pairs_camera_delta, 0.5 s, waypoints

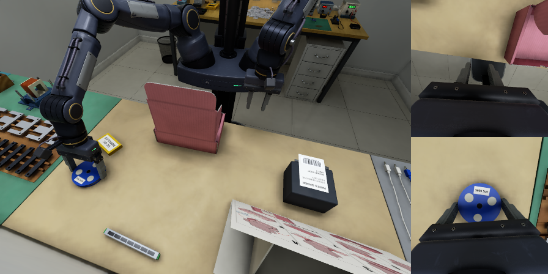R -385 111 600, -8 82 57, -97 -18 13, 99. L 175 -108 635, -2 65 76, -97 -19 13, 40. Base. Camera 554, 2 -64 -76

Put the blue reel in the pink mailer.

R: position x=+1 y=-33 z=-37 rotation rx=-0.1 ry=+0.1 rz=-0.1 grip=-3 | L: position x=+0 y=+0 z=+0 | base forward=+0 left=+0 turn_left=+0.0
